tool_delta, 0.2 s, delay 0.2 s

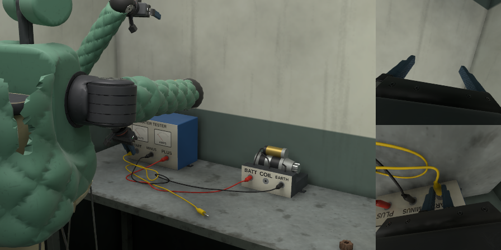R -255 811 2393, 28 87 41, -83 0 56, 17. L -172 194 2262, 32 32 89, -94 0 34, 110. Base. Camera 867, 0 28 96, 100 0 0

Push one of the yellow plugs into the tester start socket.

R481500510500499500484 L500500499500500500500 B500500500
